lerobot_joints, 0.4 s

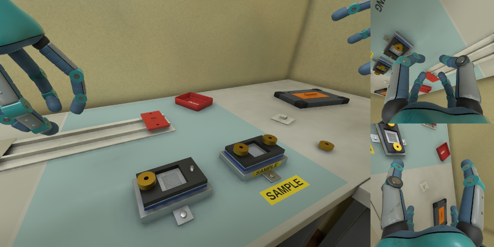R joints 21 108 -27 127 -69 24 -123, 434 -342 197, 58 50 -64, 77 -59 24, 126, tips 0 -73 123, 73 0 123, 0 73 123, -73 0 123. L joints 86 59 -76 131 -97 74 -157, 368 138 134, 18 -15 -97, -35 91 -21, 41, tips 0 27 123, 27 0 123, 0 -27 123, -27 0 123. Torso joints 451. Base. Head -6 29. Camera 167 -10 220, 87 -10 -48, -11 -99 0
{"right_j1.pos": 21.2, "right_j2.pos": 107.5, "right_j3.pos": -27.2, "right_j4.pos": 126.6, "right_j5.pos": -68.7, "right_j6.pos": 24.5, "right_j7.pos": -122.6, "right_grip.pos": 100, "right_thumb_x.pos": 0.0, "right_thumb_y.pos": -72.9, "right_thumb_z.pos": 123.3, "right_index_x.pos": 73.0, "right_index_y.pos": 0.0, "right_index_z.pos": 122.8, "right_middle_x.pos": 0.0, "right_middle_y.pos": 72.8, "right_middle_z.pos": 123.0, "right_ring_x.pos": -72.9, "right_ring_y.pos": 0.0, "right_ring_z.pos": 123.1, "left_j1.pos": 86.2, "left_j2.pos": 58.6, "left_j3.pos": -76.4, "left_j4.pos": 130.9, "left_j5.pos": -96.7, "left_j6.pos": 74.3, "left_j7.pos": -156.5, "left_grip.pos": 33, "left_thumb_x.pos": 0.0, "left_thumb_y.pos": 27.5, "left_thumb_z.pos": 123.0, "left_index_x.pos": 27.4, "left_index_y.pos": 0.0, "left_index_z.pos": 123.1, "left_middle_x.pos": 0.0, "left_middle_y.pos": -27.2, "left_middle_z.pos": 123.2, "left_ring_x.pos": -26.8, "left_ring_y.pos": 0.0, "left_ring_z.pos": 122.6, "t1.pos": 450.5, "forward.pos": 0.0, "left.pos": 0.0, "turn_left.pos": 0.0, "pan.pos": -6.2, "tilt.pos": 28.7}

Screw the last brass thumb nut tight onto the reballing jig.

{"right_j1.pos": 21.2, "right_j2.pos": 107.6, "right_j3.pos": -27.2, "right_j4.pos": 126.7, "right_j5.pos": -68.8, "right_j6.pos": 24.4, "right_j7.pos": -122.5, "right_grip.pos": 100, "right_thumb_x.pos": 0.0, "right_thumb_y.pos": -72.8, "right_thumb_z.pos": 123.4, "right_index_x.pos": 73.4, "right_index_y.pos": 0.0, "right_index_z.pos": 122.5, "right_middle_x.pos": 0.0, "right_middle_y.pos": 72.9, "right_middle_z.pos": 122.9, "right_ring_x.pos": -73.0, "right_ring_y.pos": 0.0, "right_ring_z.pos": 122.8, "left_j1.pos": 77.2, "left_j2.pos": 80.0, "left_j3.pos": -71.0, "left_j4.pos": 137.4, "left_j5.pos": -100.6, "left_j6.pos": 60.8, "left_j7.pos": -157.4, "left_grip.pos": 33, "left_thumb_x.pos": 0.0, "left_thumb_y.pos": 26.8, "left_thumb_z.pos": 123.0, "left_index_x.pos": 26.9, "left_index_y.pos": 0.0, "left_index_z.pos": 123.3, "left_middle_x.pos": 0.0, "left_middle_y.pos": -27.5, "left_middle_z.pos": 123.3, "left_ring_x.pos": -27.1, "left_ring_y.pos": 0.0, "left_ring_z.pos": 122.7, "t1.pos": 450.5, "forward.pos": -0.2, "left.pos": 0.0, "turn_left.pos": 0.0, "pan.pos": -6.3, "tilt.pos": 28.7}
